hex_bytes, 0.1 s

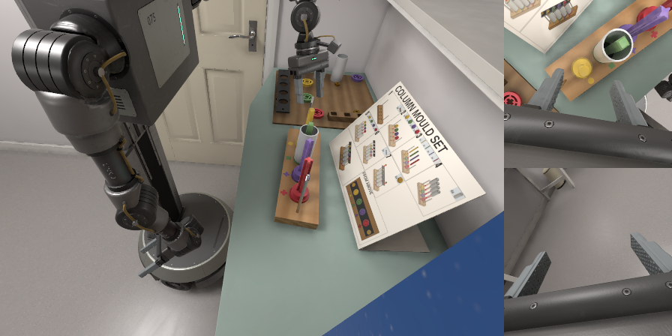R -374 900 347, -81 37 -46, -32 39 87, 110. L 187 401 661, 19 93 -31, -86 1 -51, 64. Base. Camera 1487, 2 74 67, 100 -2 0

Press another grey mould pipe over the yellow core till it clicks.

8008008008008008000006F07167B07EF7CD83C640800800800
